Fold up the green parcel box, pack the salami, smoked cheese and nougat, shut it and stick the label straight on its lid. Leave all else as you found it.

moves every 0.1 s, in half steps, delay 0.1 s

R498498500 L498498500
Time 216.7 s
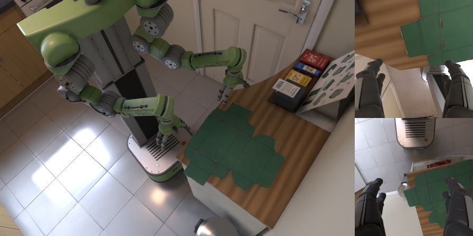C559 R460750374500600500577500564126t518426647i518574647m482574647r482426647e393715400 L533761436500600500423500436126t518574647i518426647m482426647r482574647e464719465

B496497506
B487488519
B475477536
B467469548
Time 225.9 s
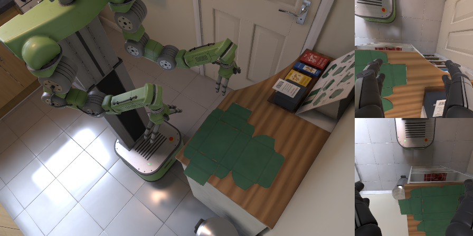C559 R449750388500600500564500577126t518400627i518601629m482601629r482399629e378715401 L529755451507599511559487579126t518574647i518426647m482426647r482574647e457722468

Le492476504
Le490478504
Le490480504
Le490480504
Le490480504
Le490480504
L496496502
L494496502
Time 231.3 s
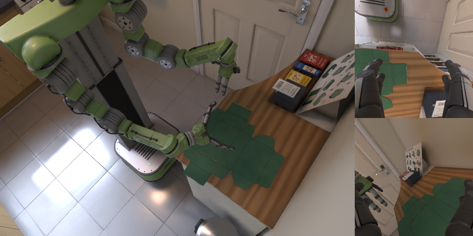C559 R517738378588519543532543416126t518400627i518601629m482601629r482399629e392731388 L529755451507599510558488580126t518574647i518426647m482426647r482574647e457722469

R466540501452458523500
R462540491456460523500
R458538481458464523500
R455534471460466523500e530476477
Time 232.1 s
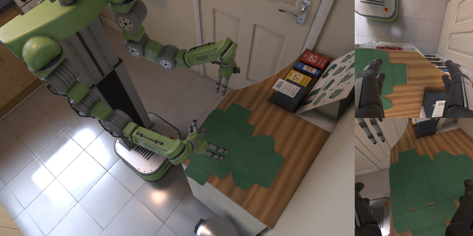C559 R499755370548571552567509426126t518400627i518601629m482601629r482399629e404721378 L529755451507599510558488580126t518574647i518426647m482426647r482574647e457722469

R459510457474478519500e520478484
R461506459478482518500e518480484
R467504463480484516500e514482488
R471502467482488514500e512484490
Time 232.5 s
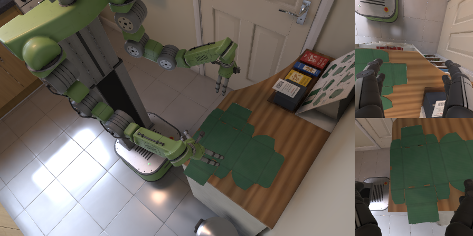C559 R491758361531585543576505436126t518400627i518601629m482601629r482399629e407717375 L529755451507599510558488580126t518574647i518426647m482426647r482574647e457722469

R475498473486490510500e510488492
R478498480490492508500e508490492
R484498484492494506500e508492494
R490498490494496504500e506494494
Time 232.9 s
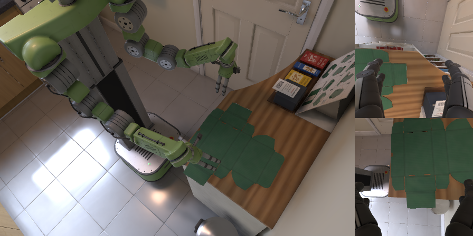C559 R486759355522590537580505441126t518400627i518601629m482601629r482399629e408715374 L529755451507599510558488580126t518574647i518426647m482426647r482574647e457722469

Re506496496
hold
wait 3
R496498502
R494498502
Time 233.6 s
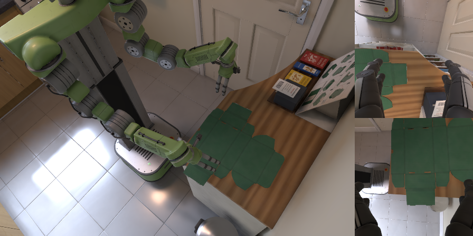C559 R485759354520591536581505442126t518400627i518601629m482601629r482399629e409714374 L529755451507599510558488580126t518574647i518426647m482426647r482574647e457722469

hold
hold
hold
R498506500e504508496 L498506500e502510500
R498520500e504524496 L498522500e502526500
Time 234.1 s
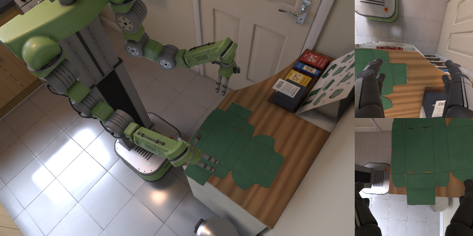C559 R485758355520591536581505442126t518400627i518601629m482601629r482399629e408714374 L529755451507599510558488580126t518574647i518426647m482426647r482574647e457722469

R498536500e504538498 L498536500e502538500
R498540500e504540498 L498540500e502542500
R498534500e504536498 L498534500e500536500
R496520502e500520498 L498520500
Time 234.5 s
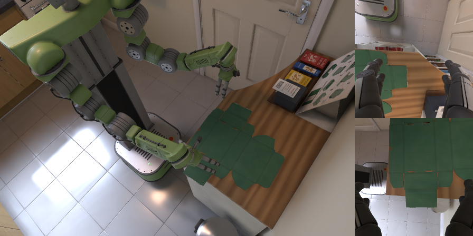C559 R485765355520591536581505442126t518400627i518601629m482601629r482399629e408721374 L529762450507599510558488580126t518574647i518426647m482426647r482574647e457729469

R496504502500500500500e500504498
Re502498498
hold
R498500500
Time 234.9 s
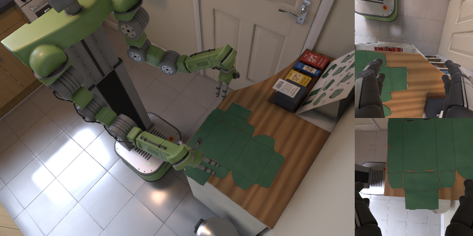C559 R485768355520591536581505442126t518400627i518601629m482601629r482399629e408724374 L529765450507599510558488580126t518574647i518426647m482426647r482574647e457731469

L498498500
R498522500 L498520500
R498556500e500506500 L498554498498500498500e492534502
R498580500 L500578496
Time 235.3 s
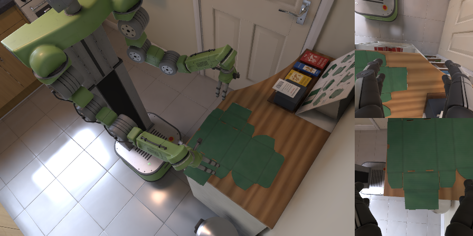C559 R485769354520591536581505442126t518400627i518601629m482601629r482399629e408725374 L529766450507599510558488581126t518574647i518426647m482426647r482574647e457732469

R498586502 L500586494
R498572504 L500570494
R496550504 L498548496
R496524506 L498524494
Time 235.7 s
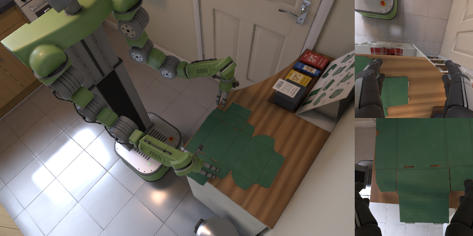C559 R485786355519591536581506442126t518400627i518601629m482601629r482399629e408729374 L529783449507599510558488581126t518574647i518426647m482426647r482574647e455741469

R494508512 L500508492
R482502512e488528508 L490500488e506498496
R466502503502502500500e476532508 L476500488
R442502495e460530509 L454500485500502500500
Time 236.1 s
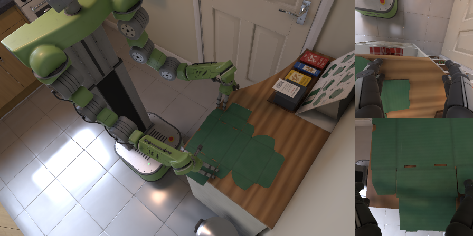C559 R484789356520591535581504442126t518400627i518601629m482602629r482399629e406732376 L529786447507599509558488581126t518574647i518426647m482426647r482574647e454742469

R420500490502504502500 L434500481500504500500
R402502486502506502500 L416500478502506500500
R388506484502506502500 L406500476502506500500
R388506484502504502500m500501499 L406502474500506500500
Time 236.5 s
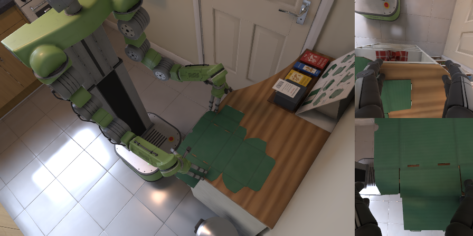C559 R469790355522591535579504439126t518400627i518601629m482602629r482399629e394739380 L517786444508599509560488579126t518574647i518426647m482426647r482574647e445744470

R398504486502504502500 L414506476500504500500
R420502488 L432506481500504500500
R440502493500502502500 L450504487
R462500495 L468502493500502502500
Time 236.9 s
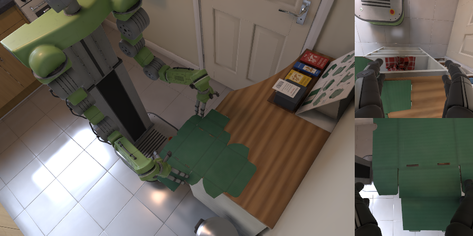C559 R448791352523591535577505437126t518400627i518601629m482602629r482399629e381742385 L499787439509599509563487577126t518574647i518426647m482426647r482574647e432746475

hold
L496500500
hold
hold
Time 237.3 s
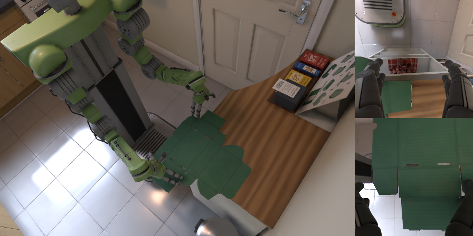C559 R443791351522591534577505436126t518400627i518601629m482602629r482399629e378742386 L495787438509599509563488576126t518574647i518426647m482427647r482574647e430746476

hold
R498482496 L498480506
R498468490502500498500 L496466502500500502500m500499500
R502474482508502490500 L489472466498500500500
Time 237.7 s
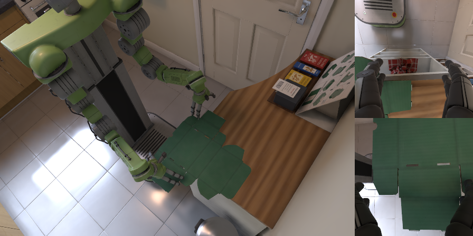C559 R444789350522591534577505436126t518400627i518601629m482602629r482399629e378742386 L495786438508599509563488576126t518574647i518426647m482427647r482574647e430746476

R506488476516502480500 L483486424494500498500
R509498470521500474500 L480494400490500496500
R507504472523500474500 L478496396488500496500
R504516482523502474500 L478494398488502496500
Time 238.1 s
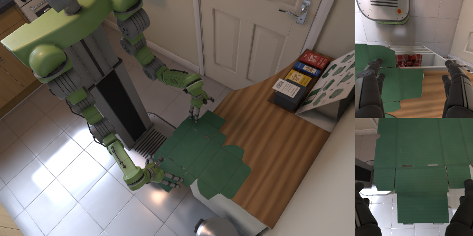C559 R445786346533584543577502436126t518400627i518601629m482602629r482399629e379740381 L492782425510599505563490577126t518574647i518426647m482426647r482574647e434745472

R502526494522502478500 L480494400488502496500
R500520500514500486500 L478494402488500494500
R498506500504500494500 L478494400488500494500
R498498502 L480494400488500496500
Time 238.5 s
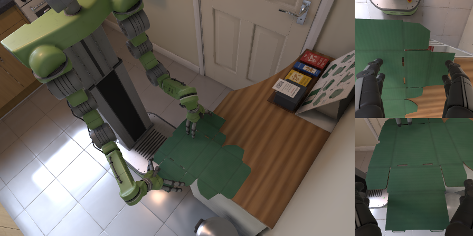C559 R446790343545570555577501436126t518400627i518601629m482602629r482399629e379741375 L487781400514599498563493577126t518574647i518426647m482426647r482574647e438746460

L480498402488502496500
L484516414492502500500
L487534430494500502500
L493540460
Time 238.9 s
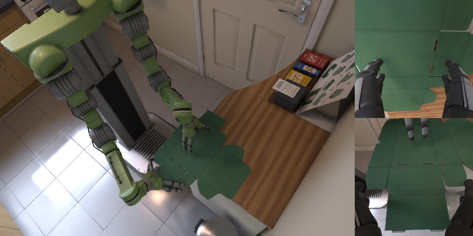C559 R446790344545571555577500436126t518400627i518601629m482602629r482399629e379741376 L484782382516599493564496577126t518574647i518426647m482426647r482574647e440745451

L496536488
L500524504
R500500502 L500522506
Li500503501
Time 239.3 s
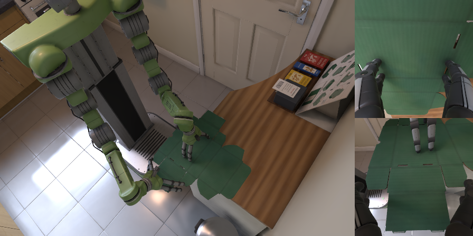C559 R446789344545571554577500436126t518400627i518601629m482602629r482399629e379741376 L483787376514598489563499577126t518574646i518424646m482426647r482574647e441746449

hold
Li500503502
Li500503502
R502500500 Lt500498501
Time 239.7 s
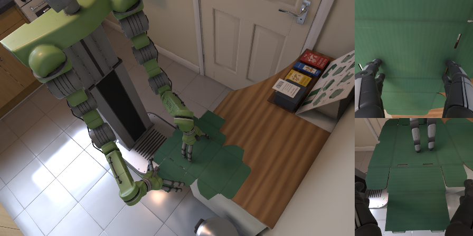C559 R446790344545571555577500436126t518400627i518601629m482602629r482399629e379741376 L483787376513599489564500577126t519575646i518425646m482426647r482574647e441746448

Li500504502
hold
Lt500498501
hold
Lt500497501i500505502
R506506504
R518516512
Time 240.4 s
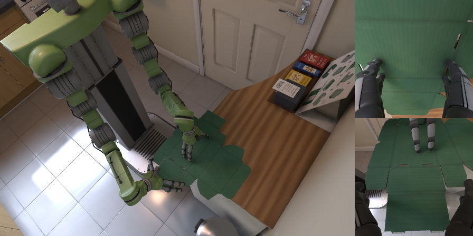C559 R447790344545571554577500436126t518400627i518601629m482602629r482399629e379741375 L483787376513599489564500577126t519575646i518425646m482426647r482574647e441746448

R526520521
R529514529
R527486533e502508518 Lt500496501i500506502
R521452528e500500516
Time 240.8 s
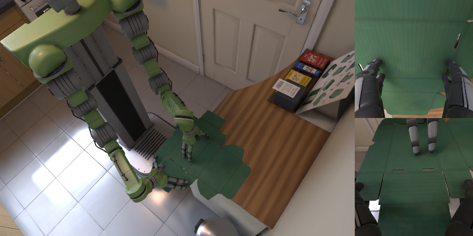C559 R452793349545571555577501436126t518400627i518601629m482602629r482399629e380743377 L483787376513599489564500577126t519575646i518425646m482426647r482574647e441746448

R523434528
R531438539500498498500r500499499 Lt499495502
R539456547 Li500507502
R543478553
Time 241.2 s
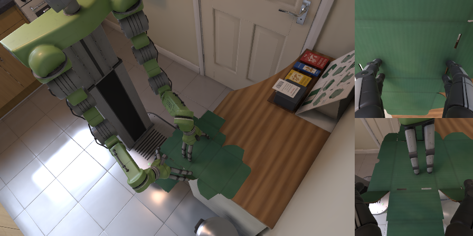C559 R457781355545571554577499436126t518400627i518601629m482602629r482399629e380742381 L483787376513599489564500577126t518575646i518425646m482426647r482574647e441746448

R543500553r500498498 Li500507503
R539522549 Lt500495503
R531532539 Lt500494503i500508504
R520532524500500500500r500497498
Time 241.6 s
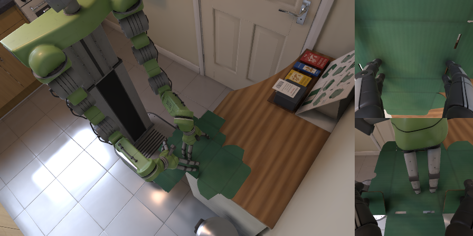C559 R466782366545571555577500437126t518400627i518601629m482602629r482399629e382742384 L483787376514599489563500577126t518575647i518425646m482426647r482574647e441746448

R508526512
Li500509503
R492484488m500502499
R475450467
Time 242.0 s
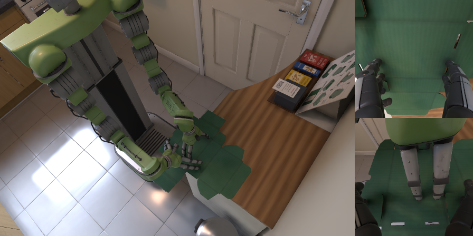C559 R468786368545571555577500437126t518400627i518601629m482602629r482395627e383744385 L483787376513599490563500577126t518575647i518425646m482426647r482574647e441746448

R457438449r500501500
R447454437m500499500r500502501 Li500510504
R445480437500506496500m500498501 Lt500494501
R451504451500518488500
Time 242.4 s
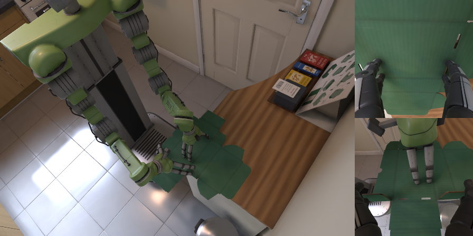C559 R459776357546571554577499436126t518400627i518601629m482603628r482398629e381740382 L483787376514599490563499577126t518575647i518425646m482426647r482574647e441746448

R455518467498526482500r500499499
R457522471498528480500 Lt500493502i500511504
R457524471498528480500e457534541 Le494504504
R457524469498528480500
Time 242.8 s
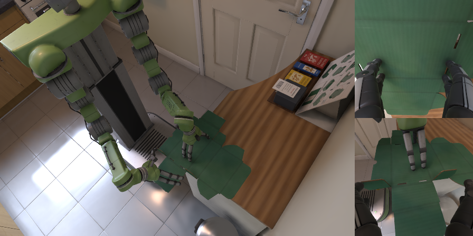C559 R449779349564564543563489423126t518400627i518601629m482602629r482399629e372744387 L483787376513599489564500577126t518575646i518424646m482426647r482574647e441746448

R459524471498528480500 Li500512504
R459522471496528478500
R468538485496528478500 Lt500493503
R486562512492526478500 Li500513504
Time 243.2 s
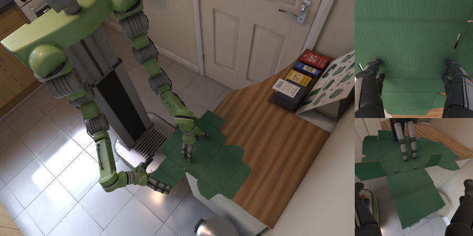C559 R441784342580553527543479412126t518400627i518601629m482602629r482399629e365749396 L483787376513599489564500577126t518575646i518425646m482426647r482574647e441746448

R511564538492520482500 Lt500492503
R537540557
R541504551504504500500
R525472529512500504500 Li500514505
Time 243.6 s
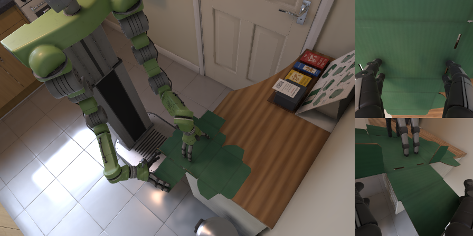C559 R445794350588545516531473409126t518400627i518601629m482602629r482399629e360752408 L483787376514598489563500577126t518575646i518425646m482426647r482574647e441746448

R516462504522500510500
R520472492528500521500 Lt501492503
R528484489527494529500t502499499
R538494487525486534500t502499499 Lt501492503
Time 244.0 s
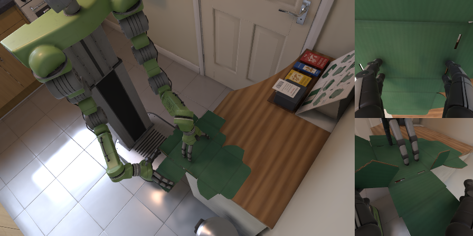C559 R448788351583551524534490406126t517400627i518601629m482602629r482399629e361751406 L483787376513598489564500577126t518574646i518426646m482426647r482574647e441746448

R544500489519478536500t503499499 Li500514505
R542506493511472534500
R534508499507472530500
R526506503506476524500
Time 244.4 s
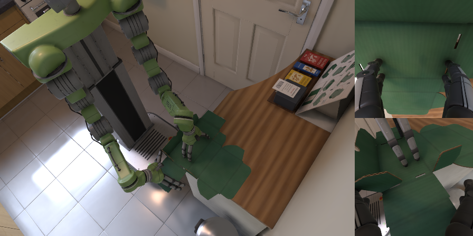C559 R455790350563564544550509414126t519399627i518601629m482602629r482399629e372747389 L483787376514598489564500577126t518574647i518426647m482426647r482574647e441746448

R518506504504480518500
R516506504502484516500
R516508506502482518500
R516512508504478522500
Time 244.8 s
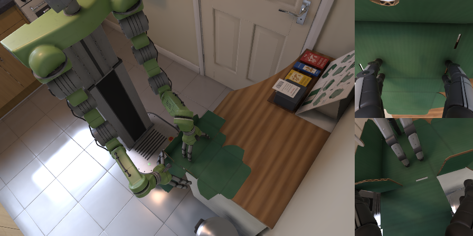C559 R457791351547570554562518423126t519399627i518601629m482602629r482399629e381743379 L483787376514598489564500577126t518573647i518426647m482426647r482574647e441746448

R518510510504474518500
R520504512502474508500
R518500512500480502500t500499499 Li500515504
hold
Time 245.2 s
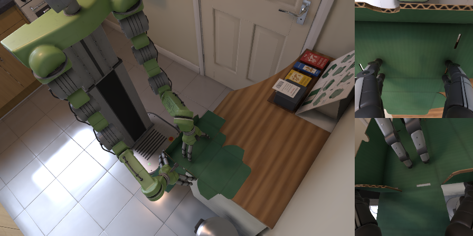C559 R460793353530572563573525437126t519399627i518601629m482602629r482399629e390738372 L483787376514598489564500577126t519574647i518426647m482426647r482574647e441746448

Rt500499500 Lt500493502
hold
Li500513504
Ri500501499 Lt500494502
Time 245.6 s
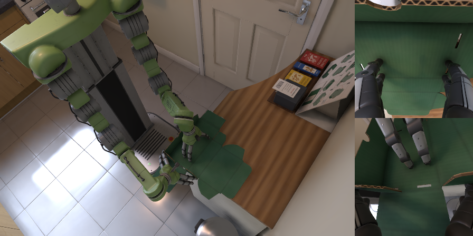C559 R460793353530572563574525437126t519398626i518602629m482602629r482399629e391737371 L483787375514598489563500577126t519574647i518427647m482426647r482574647e441746448

R504492504502500492500i500493504m500493504r500507504
R504482508508502478500t500501501i500487508m500487508r500512508
R502476510515504466500i500487509m500488508r500512508
R502474512517504462500t500505503i500498502m500499501r500501501 Li500512504
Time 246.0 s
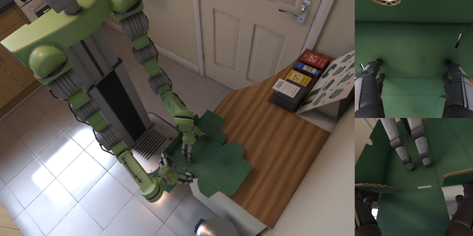C559 R460791354538565566575520437126t518397626i518597632m482593634r482407634e389738372 L483787375513599489563500577126t519574647i518427647m482426647r482574647e441746448

R500472514517502462500t500508506i500493506m500497503r500504503
R500474516519502462500t500511507i500488508m500493505r500508505
R502476514521502464500r500509505 Lt499494502
R506480514521500464500t501505503
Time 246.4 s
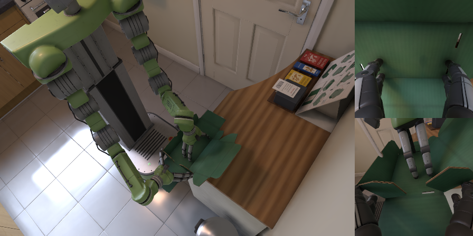C559 R460787356555543572576511436126t518405631i518596634m482588639r482413639e384742373 L483787375513599489563500578126t519574647i518427647m482426647r482574647e441746448

R506484512515500472500t501502501 Li500511504
R506488510506498484500m500498501r500501501
Rt501509506i500481508m500489503r500511503
Li500510504
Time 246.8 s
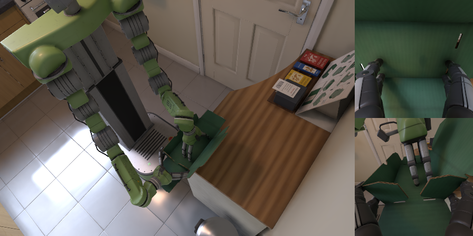C559 R461785358561527575576505436126t518406632i518593635m482583641r482417641e383743372 L483787375513599489563500578126t518574647i518427647m482426647r482574647e441746448

Rm500491502r500509503
Rt500504503i500491505m500498500r500503501 L498522508
R502498504498498498500m500498501r500504502
R500496506500498492500t500508504i500484507m500486504r500516505
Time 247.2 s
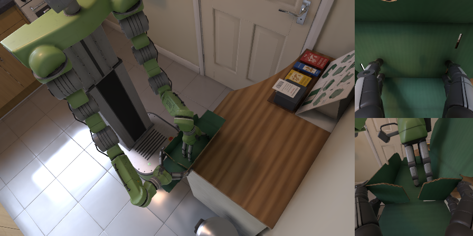C559 R461784358561527575577505436126t518412637i518585638m482575643r482423643e383743372 L483787375513598489563500578126t518573647i518427647m482426647r482574647e441746448

R498492506502498486500t500513506i500474509m500475506r500527506 Lt500495502i500509504
R498492506504498486500i500474509m500474506 Li500509503
R500494504502498490500t500520509i500470509m500460508r500538508
R502496504502498494500i500479506m500458507r500538507
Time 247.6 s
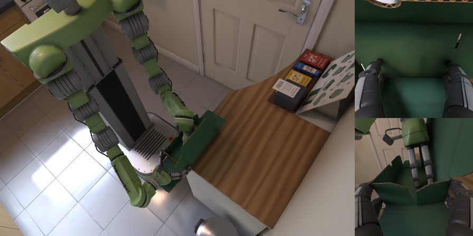C559 R460783358563520575577501436126t518422642i518571644m482572644r482429644e382743372 L483787375513599489563500577126t518573647i518427648m482426647r482574647e441746448

Rm500457506r500540507 Li500508503
R502498508500498496500t500507502i500480505m500457505r500543505 Lt500495502
R502498508m500459505r500542505
Ri500481504m500460505r500540505 Lt500496502i500507502
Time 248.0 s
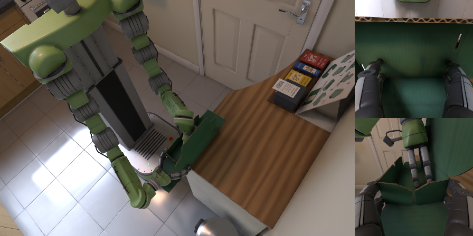C559 R460783357563518576577502436123t518430646i518569647m482570646r482430646e383743371 L483787375513599489564500577126t518574647i518427648m482426647r482574647e441746449

Rr500539505 Lt500496501
Rt500508502i500482504m500458505r500540505 L500518508
Rm500456505r500542505 L500498508i500506502
R504498510i500483504m500457505 L500472510t500497501
R512498520i500484503m500460505r500542505 L512448524504500498500t500500501
R519498530 L523436538504500502500t500503499i500497499
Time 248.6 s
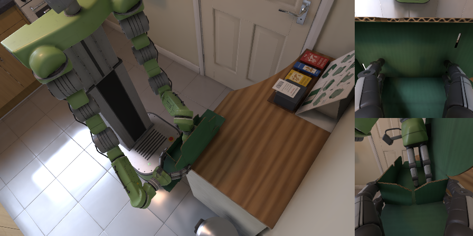C559 R460783358563518576577501436123t518429645i518568647m482569647r482429646e383743371 L483785376514599490563499577123t518570648i518431649m482426647r482574647e441745448

R523498536 L529432547502502506500t500503499i500494498
R525500536m500459504 L531432549502502506500
R527500537500502498500 L533434549504500506500
R525500533t500508502m500458504e502506512 L533438543504500506500i500498499e520444506
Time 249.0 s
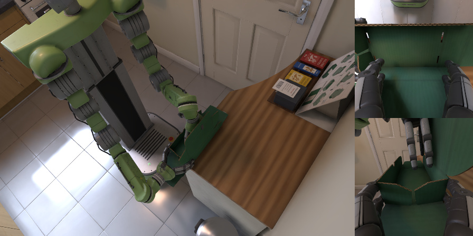C559 R465783364562518576577500437123t518429645i518568647m482569647r482429646e383744375 L488771385511599491564500577126t518573647i518428648m482426647r482574647e444740450

R514500520e500510512 L540450511504500504500e526440489
R504500508m500459504e500508506 L548466479e535448469
Re500504502 L551490463e539470459
Rm500459505 L545502467e533486467
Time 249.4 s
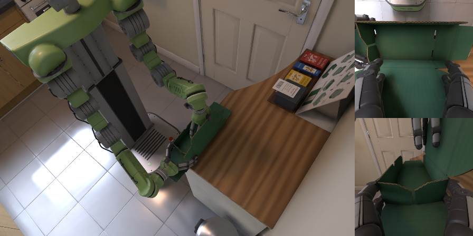C559 R469783369563517575576500436123t518429645i518568647m482570647r482429647e383746378 L497761387507600494564500577126t518574647i518426647m482426647r482573647e449729447

L516498508m500501500r500502499
L487488548
Rm500457505 L481488546
Rm500458505
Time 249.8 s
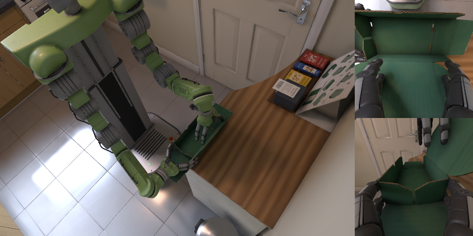C559 R469783368564517575576501435123t518430646i518569646m482570647r482430647e383747378 L501760387508600494564500577126t518574647i518426647m482425646r482574647e451728447

R498500502m500459505 Lr500501500
hold
Rm500458505
Rm500457505
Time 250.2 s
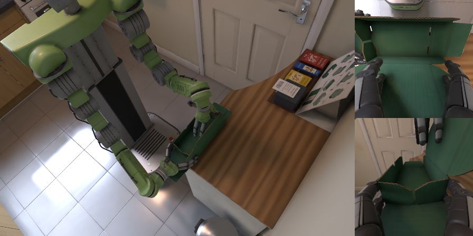C559 R469783369563517575576501436123t518429646i518569647m482570647r482430647e383747378 L500759389508599494564500577126t518574647i518426647m482426647r482575646e450728449

hold
Rm500459505 L500500504
L500500504
hold
